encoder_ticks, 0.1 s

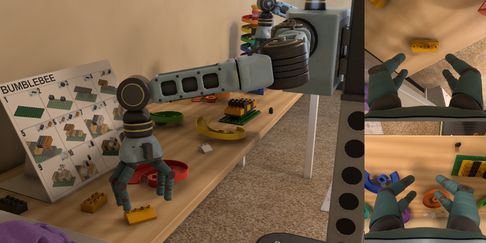R joints 129 105 -109 131 -85 109 119, 308 -393 189, 2 1 -100, 0 100 1, 40, tips 18 -28 131, 19 28 131, -19 27 131, -19 -27 131. L joints 90 106 -100 82 -95 84 -149, 259 671 62, -10 7 -99, -58 -81 0, 76, tips 19 46 131, 19 -46 131, -19 -46 131, -19 46 131. Torso joints 571. Base. Camera -175 1401 492, 41 -86 -30, -90 -43 0
3514,3245,804,3543,1081,3288,3400,40,18,-28,131,19,28,131,-19,27,131,-19,-27,131,3076,3260,905,2983,971,2999,351,76,19,46,131,19,-46,131,-19,-46,131,-19,46,131,571,0,0,2048

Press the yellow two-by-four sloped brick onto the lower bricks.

3514,3246,804,3543,1081,3288,3400,39,18,-28,131,19,28,131,-19,27,131,-19,-27,131,3061,3245,871,2966,985,2951,345,76,19,46,131,19,-46,131,-19,-45,131,-19,46,131,571,0,0,2048
